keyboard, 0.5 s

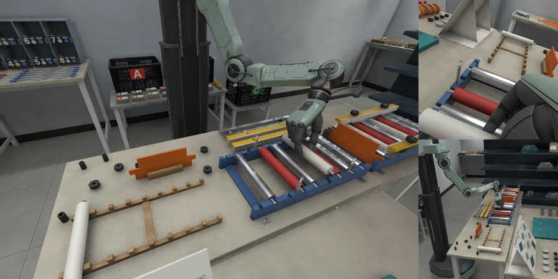R 333 395 494, 14 94 -32, -93 1 -38, 12, tips 19 35 148, 20 79 150, 8 54 76, -13 52 67. Base. Camera 487, 1 59 81, 100 -2 0

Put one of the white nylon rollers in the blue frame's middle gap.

> d5 f9 w2 x12
